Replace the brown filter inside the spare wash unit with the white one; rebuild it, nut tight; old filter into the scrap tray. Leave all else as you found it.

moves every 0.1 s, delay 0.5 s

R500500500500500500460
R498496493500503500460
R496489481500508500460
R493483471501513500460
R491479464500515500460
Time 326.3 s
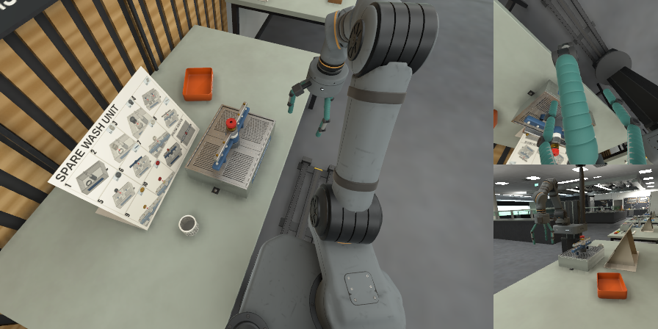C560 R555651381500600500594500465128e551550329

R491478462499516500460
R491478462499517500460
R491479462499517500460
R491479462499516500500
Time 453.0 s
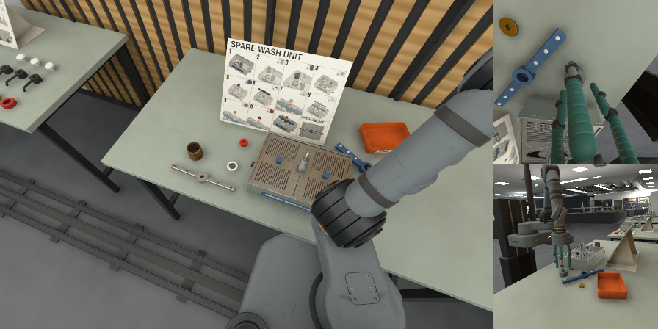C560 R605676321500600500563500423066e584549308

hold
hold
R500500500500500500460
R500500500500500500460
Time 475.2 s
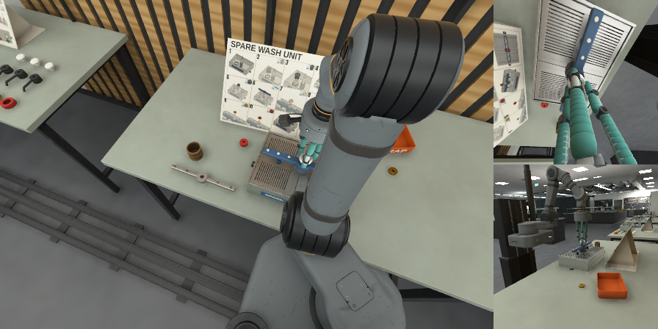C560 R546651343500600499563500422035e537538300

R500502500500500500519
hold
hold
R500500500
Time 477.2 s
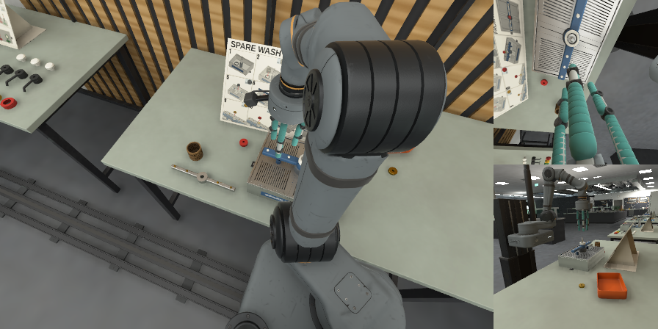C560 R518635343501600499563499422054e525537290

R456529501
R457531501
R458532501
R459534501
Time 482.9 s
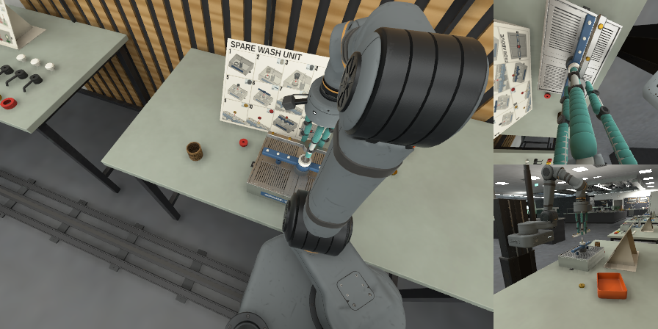C560 R547639343499600500563500423038e536537293

hold
R500500499
R501501499
R501502500
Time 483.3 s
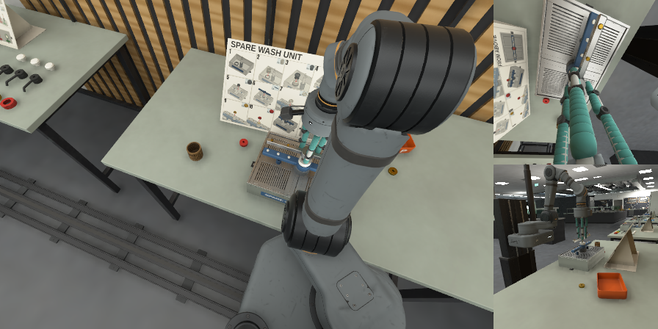C560 R547644343500600500563500423038e536537295

R500503500
R500504500
R500504500
hold
hold
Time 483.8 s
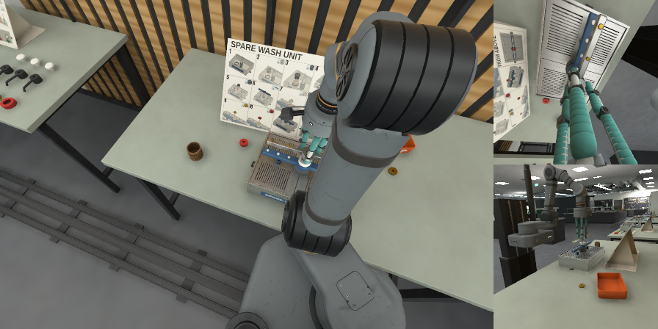C560 R547644343500600500563500423038e536537295

hold
R500505500
R500511500
R500511500
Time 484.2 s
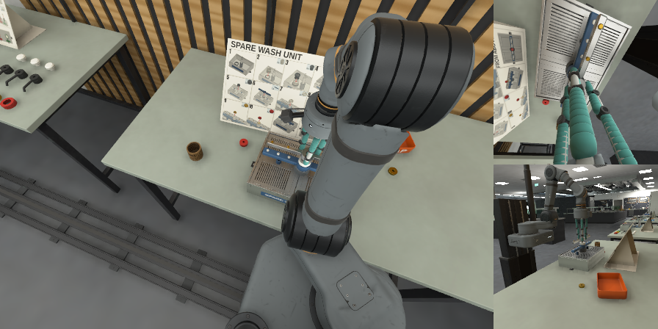C560 R547646343500600500563500423038e537537296

R500508500
hold
hold
hold
R500501500500500500516
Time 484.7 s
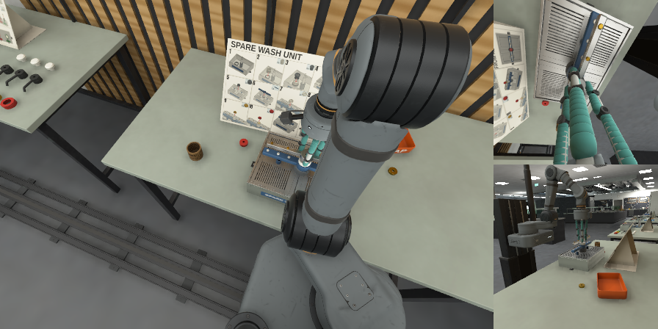C560 R547649343500600500563500423038e537538299

hold
R500500500
hold
hold
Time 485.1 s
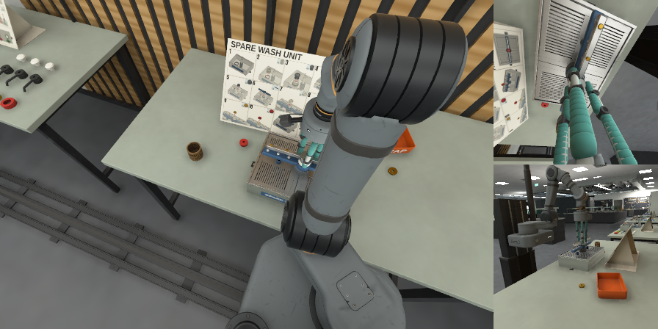C560 R547650343500600500563500423038e537538299

hold
R500492500
R501477500
R510470501
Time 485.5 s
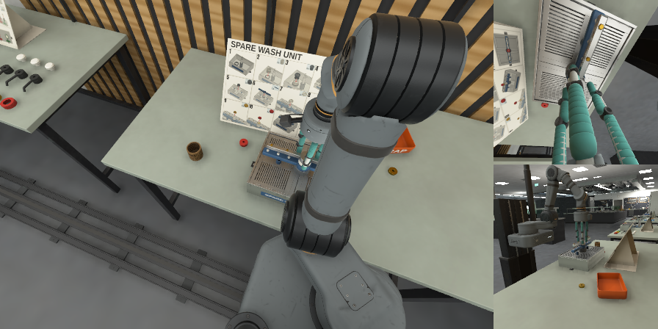C560 R547650343500600500563500423054e537538299

R526473502
R541485504
R551498505
R555508505
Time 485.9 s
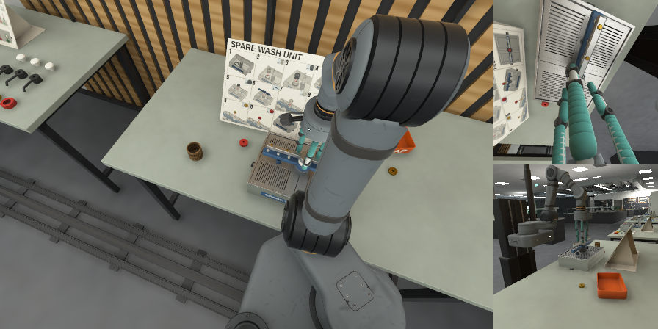C560 R548644343500600500563501423054e537537296

R554513504
R553517504
R552519504
R552521505
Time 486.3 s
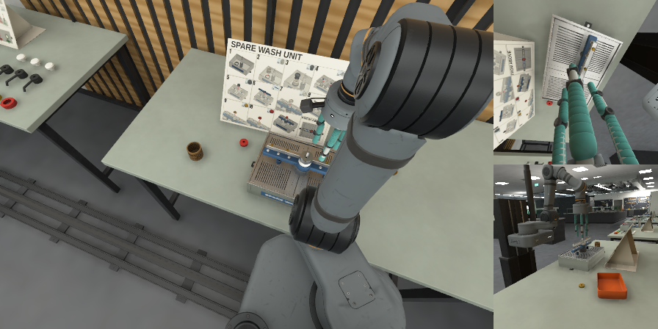C560 R566639345499600500563501423054e544537296

R551523505
R550525504
R549526504e536519518
R547528505e536521517
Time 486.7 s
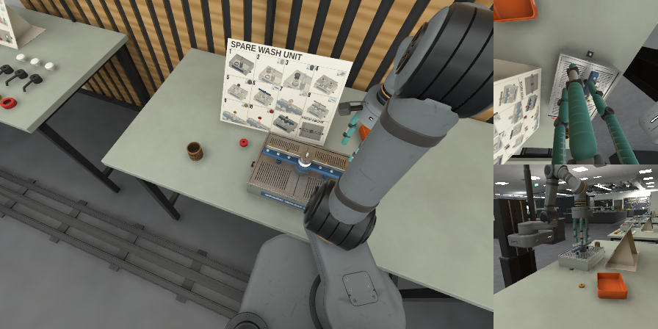C560 R588647347499600500563500423054e559539305

R546530505
R545532505
R542535504
R532534504
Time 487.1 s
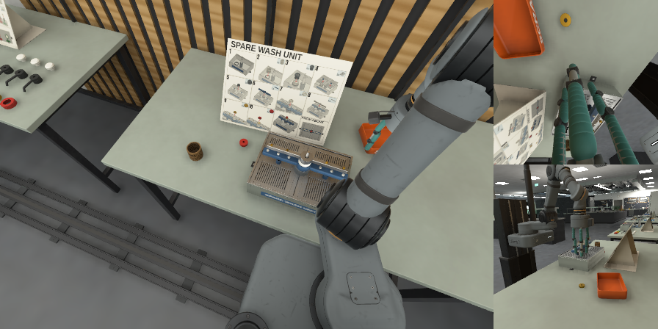C560 R607657348498600500563501423054e577546314

R520529503
R510519502501500498500
R503508501
hold
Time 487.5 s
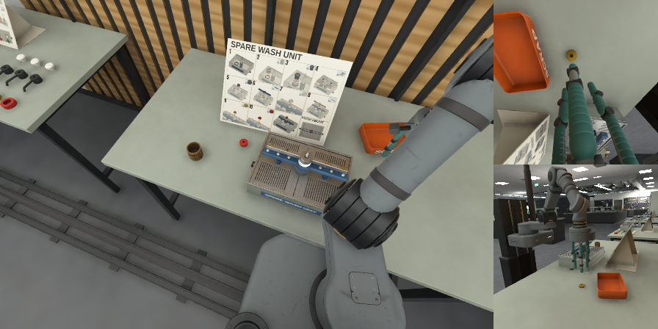C560 R627671350498600499563500423054e595558321

hold
hold
R499507500500500500492
R499512500
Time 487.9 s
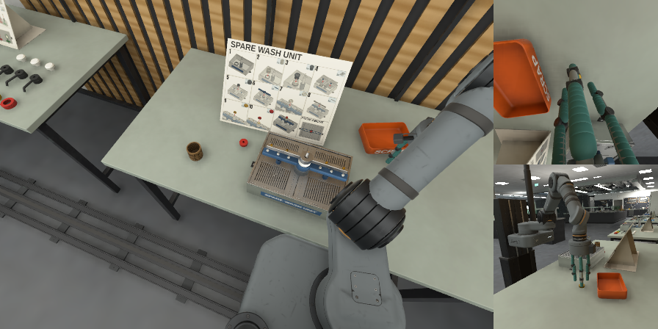C560 R633680351500600500563500422054e601564324

R500513500
R500510501
R500506500
R500502500
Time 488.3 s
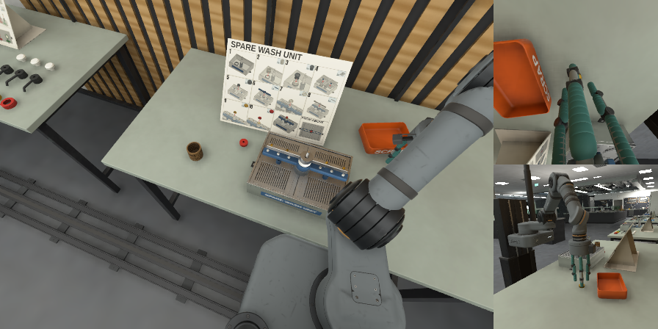C560 R632682351500600500563500423051e601564324

hold
hold
R500500500500500500460
R500500500500500500460
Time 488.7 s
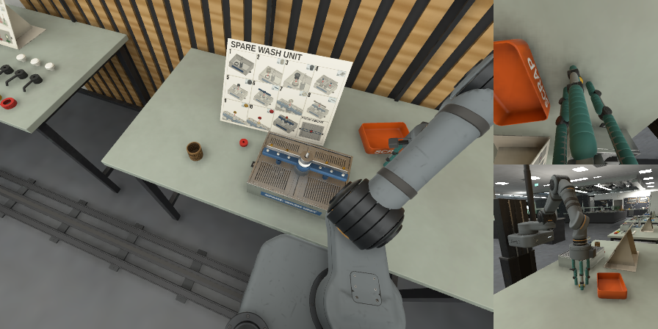C560 R632685351500600500563500422046e602567325

R500500500500500500460
R500500500500500500461
hold
hold
hold
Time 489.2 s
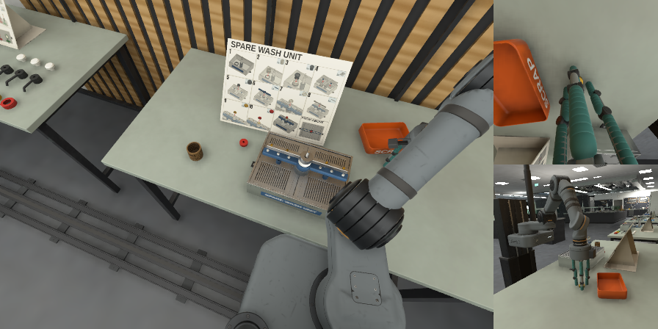C560 R632685351500600500563500422035e602567325

hold
R498492500
R496478499
R488466498
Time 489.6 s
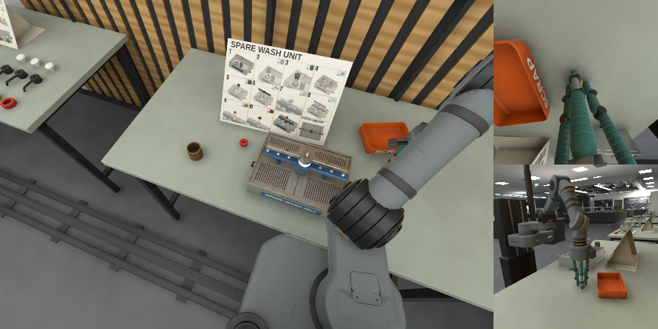C560 R632685351500600500563500422027e602567325

R476459498
R466459497
R460463497
R456466496
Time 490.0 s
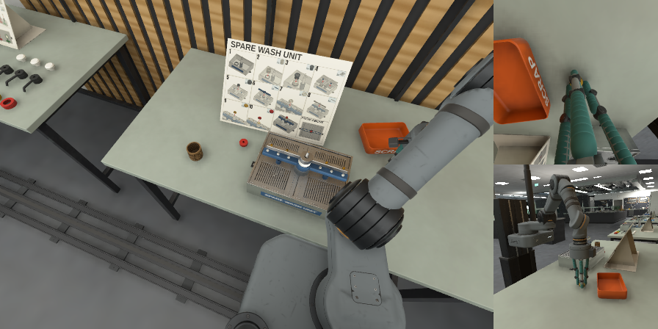C560 R631681351500600500563500422027e600564324

R454468496
R454471496
R452473496
R451474495
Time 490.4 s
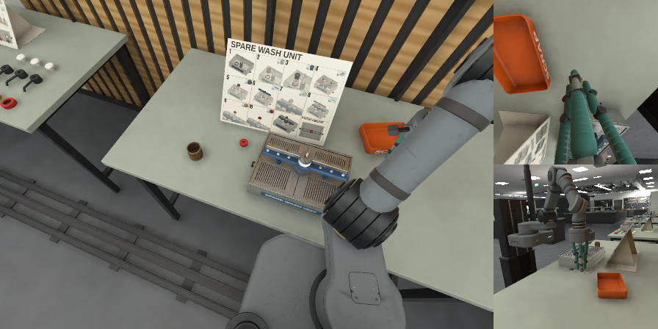C560 R619664350501600501563500423027e586551318

R450476495
R449478496
R448479496
R448481496
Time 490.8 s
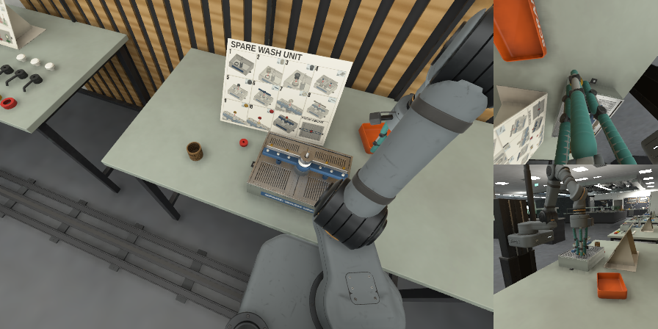C560 R599651348501600501563500422027e568542310

R447483495
R446488495
R446493496
R456502497
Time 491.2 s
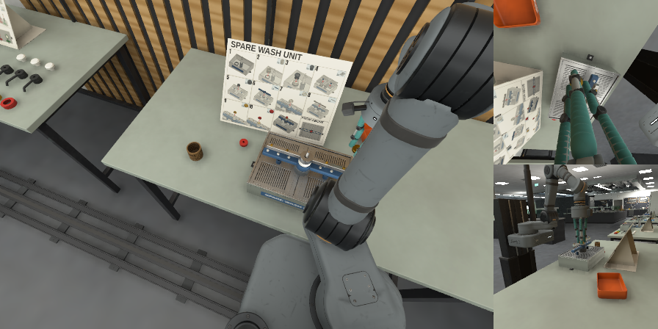C560 R577641346501600501563500423027e551538300

R473511498
R488512499
R496507500
hold
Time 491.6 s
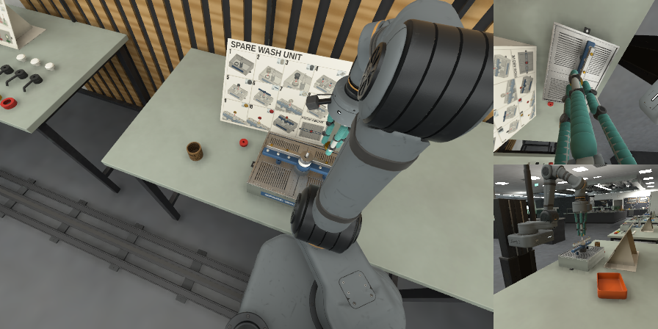C560 R552635343501600500563500422027e539536292

hold
hold
R501501500
R501503500
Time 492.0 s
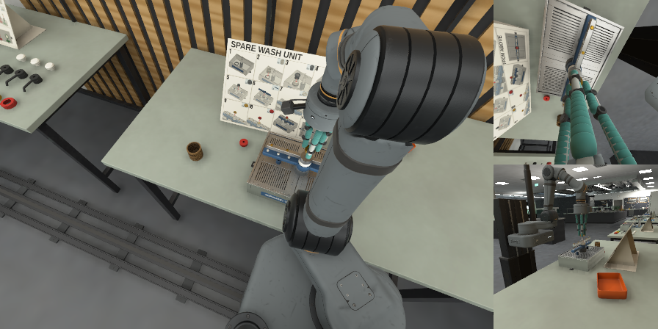C560 R546639343500600500563500422027e536536292

R500504499
R500504499
R500504500
R500504500
hold
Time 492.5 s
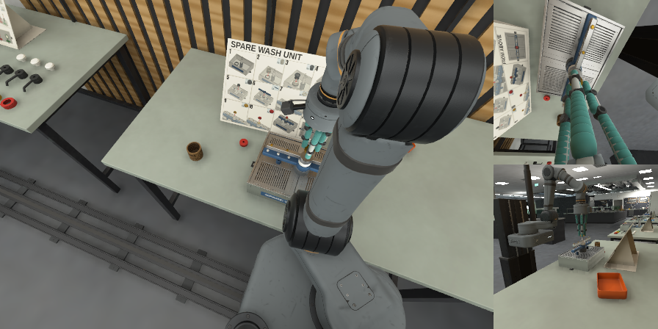C560 R547639343500600500563500423027e536537293

hold
R500500500
hold
R500501500
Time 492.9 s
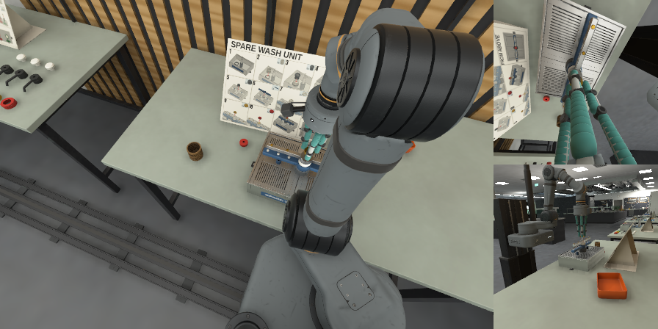C560 R547641343500600500563500422027e536537293

R500505500
R500510500
R500510500
R500507500
hold
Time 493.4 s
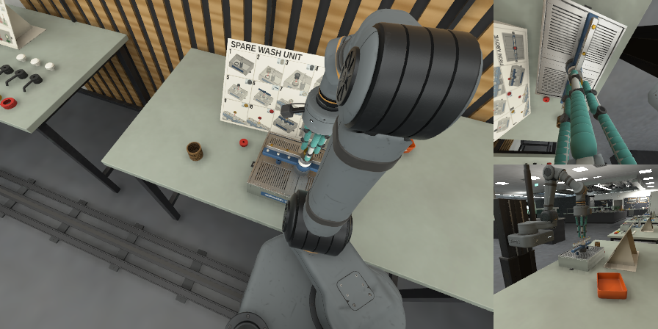C560 R547642343500600500563500422027e536537294

hold
R500502500500500500519
hold
hold
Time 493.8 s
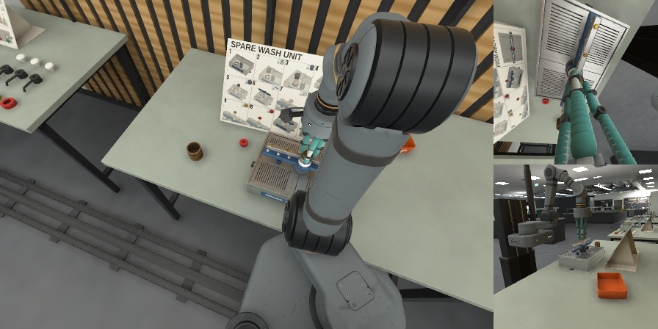C560 R547645343500600500563500423027e537537296

hold
hold
hold
R500497500
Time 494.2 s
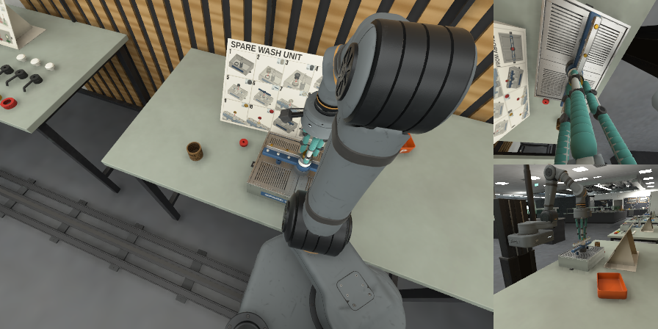C560 R547646343500600500563500423031e537537296

R500486500
R498475501
R488473509
R477480518
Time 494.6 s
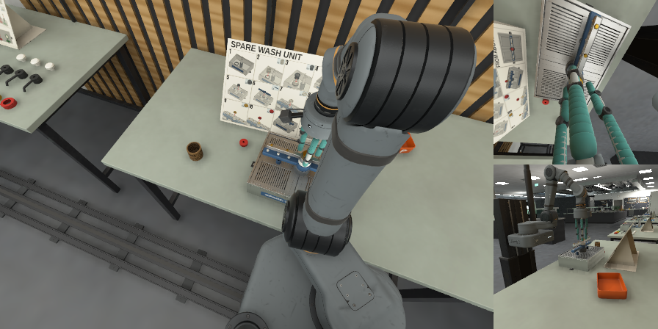C560 R547646343500600500563500423046e537537296

R466493527499500500500
R460504532
R460512532
R460517532
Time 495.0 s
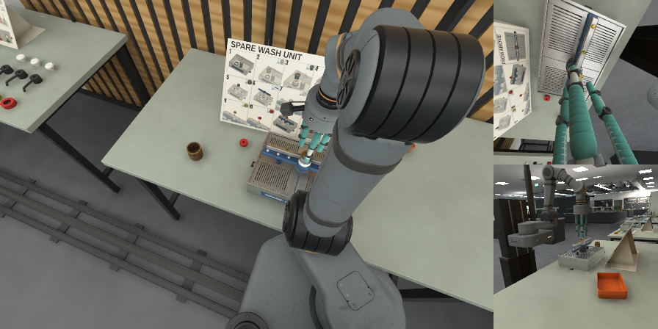C560 R544637345500600501563501422046e535536292

R461522531
R462526530
R465529528
R467532526
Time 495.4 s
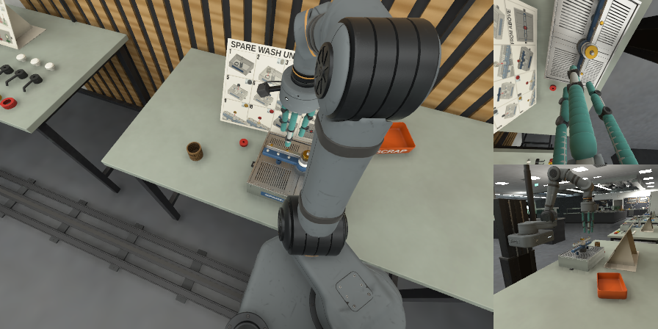C560 R529637357501600499563499422046e530539303

R470537524
R473542522
R478545518
R483546513e485529519
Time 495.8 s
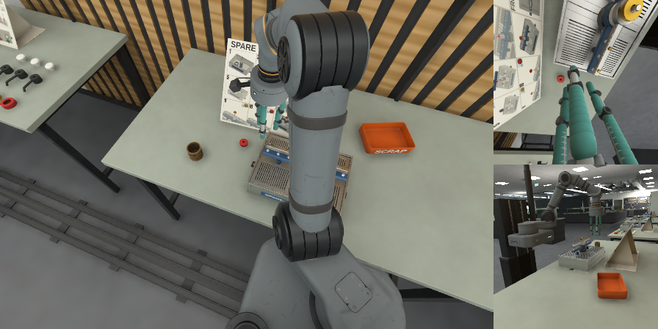C560 R511650370501600499563498422046e522548318

R491539508e490524513
R496528504e495515508
R500514502e498507504
R500505500
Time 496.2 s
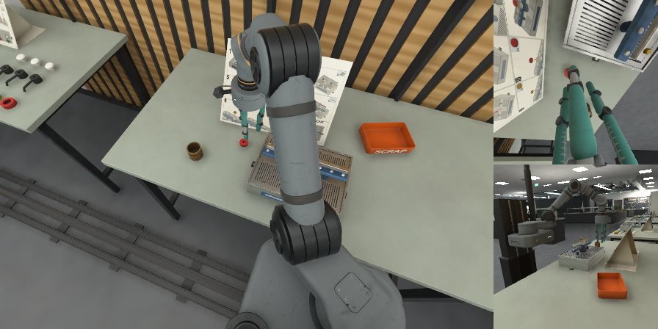C560 R501668379501600499563498422046e514560331

hold
hold
R500507500
R500514500
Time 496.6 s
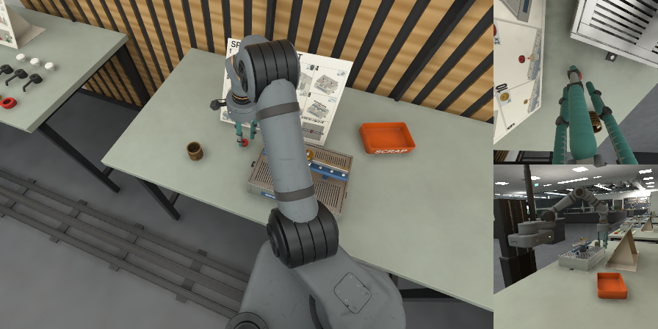C560 R499678380501600499563499422046e511568335

R499516499
R499513499
R500507499
R500502500
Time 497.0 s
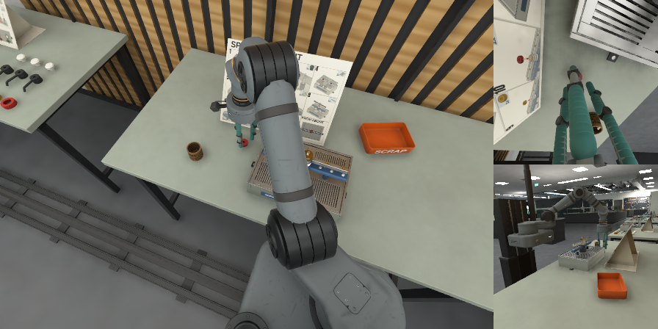C560 R499680380500600500563500422046e510568336

hold
hold
R500500500500500500460
R500500500500500500460
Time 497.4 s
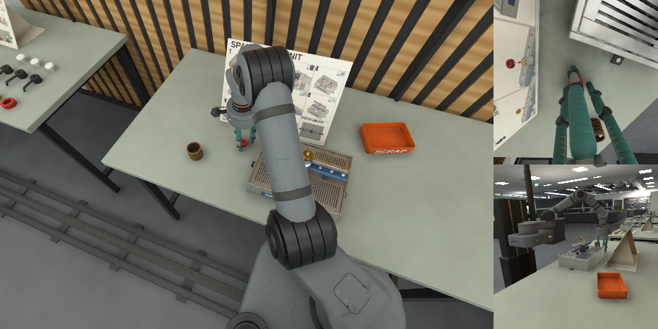C560 R499685380500600500563500422046e510571337

R500500500500500500460
R500500500500500500461
hold
hold
hold
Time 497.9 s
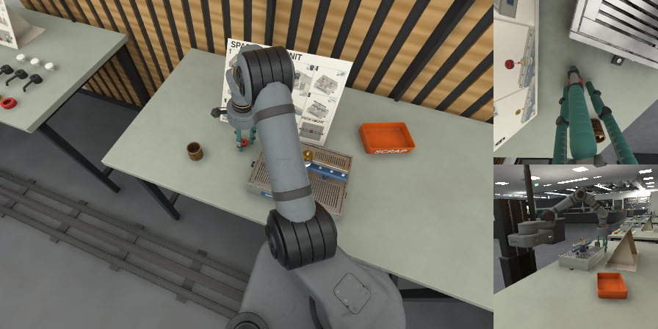C560 R499685380500600500563500422039e510571337

hold
R500492500
R501479499
R504466497
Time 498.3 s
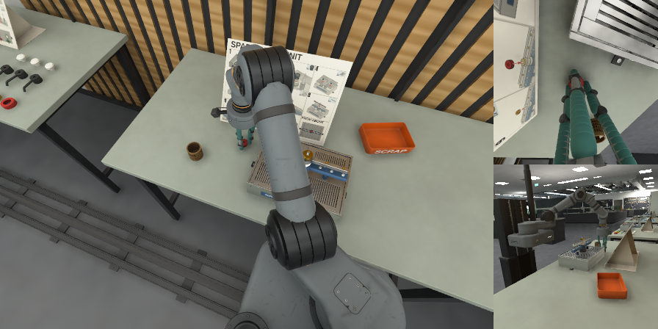C560 R499685380500600500563500422029e510571337

R509456493
R515453488
R521454484
R525458481
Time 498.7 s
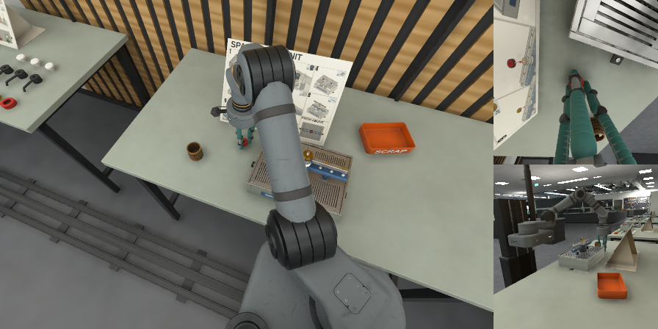C560 R499681380500600500563500422029e510569335

R527461479
R530465477
R532468475
R534471473
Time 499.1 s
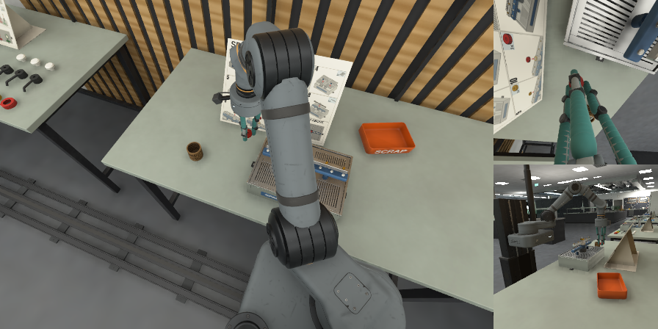C560 R505661375500600501563501422029e516555326

R536473472
R538477471
R539480470
R539487470
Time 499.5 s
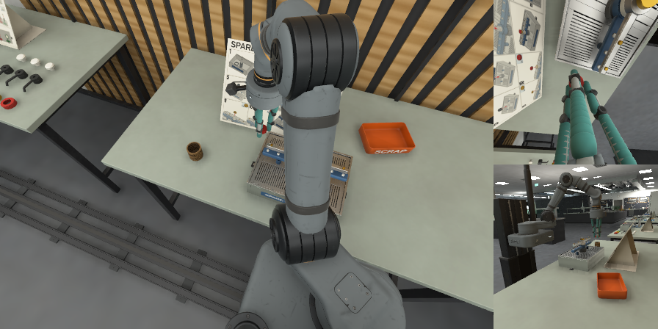C560 R517645366500600501563501423029e524544312

R539496470
R531505476
R519514486
R509514494e499501505
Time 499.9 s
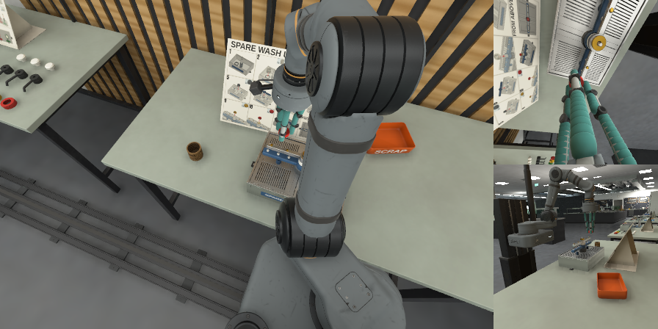C560 R533635353500600501563501423029e532538298

R503507499e497501503
hold
hold
R500500500
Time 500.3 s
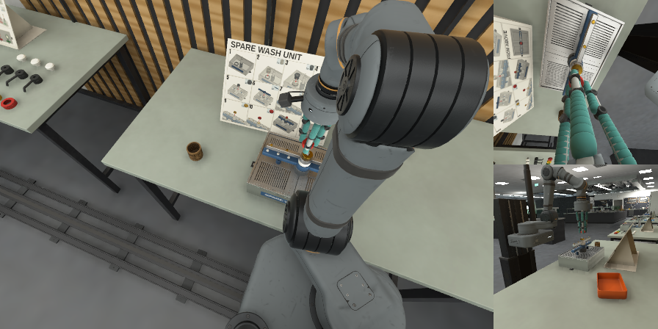C560 R546636343499600500563501422029e536536291

R499501500
R499502500
R500504499
R500505499
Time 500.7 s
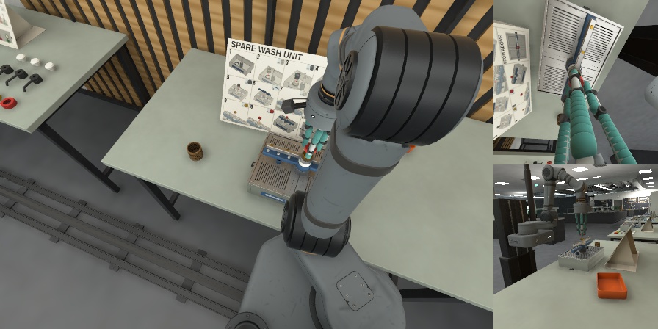C560 R547638343500600500563500422029e535536292

R500506500
R500506501
R500505500
hold
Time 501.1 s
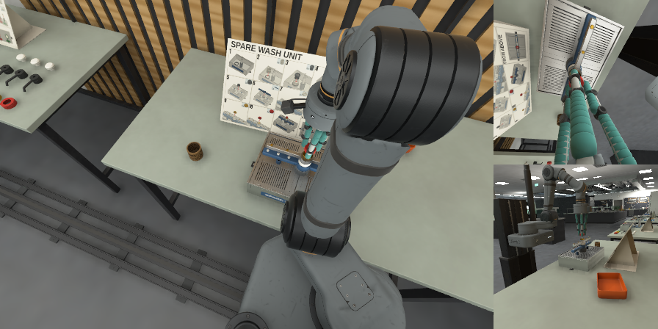C560 R546639343500600500563500422029e535537292

hold
R500501500500502500500
R500501500500507500500
R500501500500522500500
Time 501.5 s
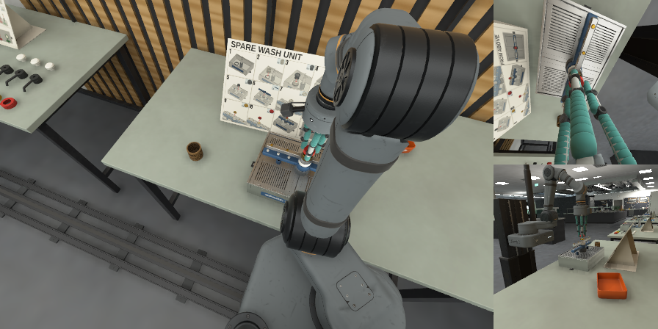C560 R546641343500600500563500422029e535537293

R500501500500538500500
R501501500500547500500
R501501500501550500500
R501501499501551500500
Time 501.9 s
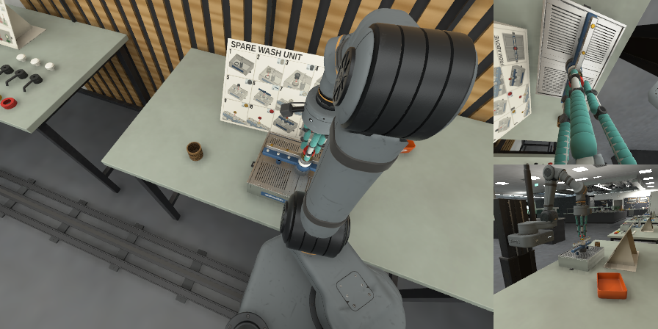C560 R546641343500600500560500420029e535537294

R501501499500551500500
R501501499500551500500
R501501499501552500500
R501501499501552500500
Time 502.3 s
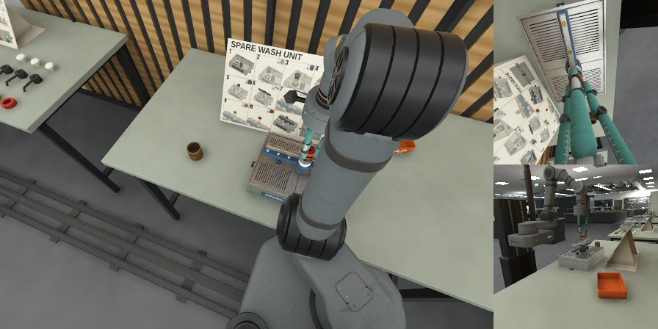C560 R546641343500600500499500400029e534537294

R501501499501552500500
R501501498500551500500
R501501498500550500500
R501501498500544500500
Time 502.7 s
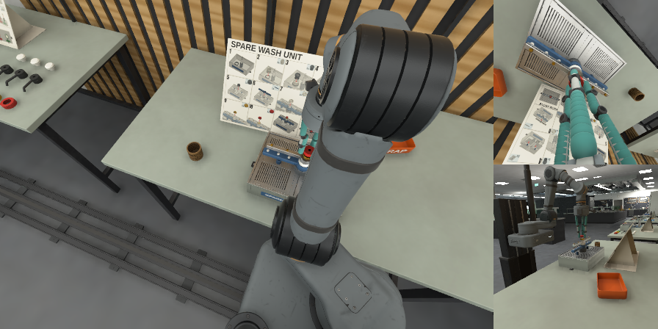C560 R546641343500600500430500429029e532538294

R501501498500533500500
R501501498500519500500
hold
hold
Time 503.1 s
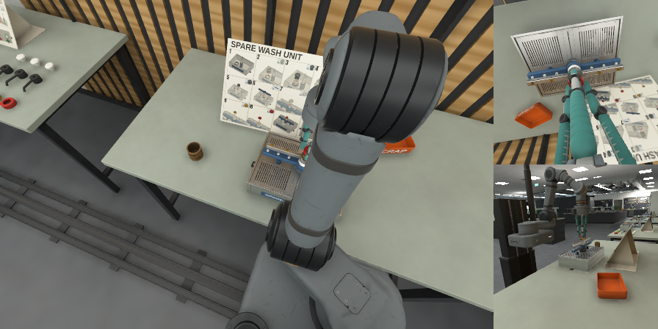C560 R546641343500600500400500505029e531538294

R500501498500498500513
R500501498500493500500
R500500498500477500500
R500499500500460500500
